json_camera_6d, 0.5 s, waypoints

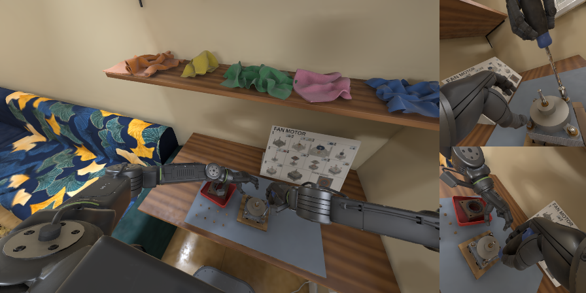R 183 192 518, -6 73 68, -5 -68 73, 21, tips 13 21 104, 21 53 106, 5 55 105, -9 36 47, -18 35 43. L 134 192 653, 48 73 48, -86 48 13, 49, tips 13 -8 104, 20 -70 106, 5 -70 105, -8 -34 55, -18 -33 50. Base. Camera 753, 0 -70 -71
{"right": {"position": [0.183, 0.192, 0.518], "rotation": [-0.997, -0.008, -0.078, -0.052, -0.679, 0.732], "gripper": 0.021, "thumb": [0.013, 0.021, 0.104], "index": [0.021, 0.053, 0.106], "middle": [0.005, 0.055, 0.105], "ring": [-0.009, 0.036, 0.047], "little": [-0.018, 0.035, 0.043]}, "left": {"position": [0.134, 0.192, 0.653], "rotation": [0.133, 0.478, -0.868, -0.864, 0.485, 0.134], "gripper": 0.049, "thumb": [0.013, -0.008, 0.104], "index": [0.020, -0.070, 0.106], "middle": [0.005, -0.070, 0.105], "ring": [-0.008, -0.034, 0.055], "little": [-0.018, -0.033, 0.050]}, "base": [0.000, 0.000, 0.000]}

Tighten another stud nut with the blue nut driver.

{"right": {"position": [0.185, 0.194, 0.515], "rotation": [-0.481, 0.577, -0.660, -0.876, -0.298, 0.379], "gripper": 0.005, "thumb": [0.014, 0.031, 0.103], "index": [0.020, 0.048, 0.104], "middle": [0.005, 0.050, 0.103], "ring": [-0.008, 0.036, 0.047], "little": [-0.018, 0.035, 0.043]}, "left": {"position": [0.134, 0.193, 0.653], "rotation": [0.139, 0.473, -0.870, -0.865, 0.485, 0.126], "gripper": 0.050, "thumb": [0.013, -0.009, 0.105], "index": [0.020, -0.070, 0.106], "middle": [0.005, -0.070, 0.105], "ring": [-0.008, -0.034, 0.055], "little": [-0.018, -0.033, 0.050]}, "base": [0.000, 0.000, 0.000]}
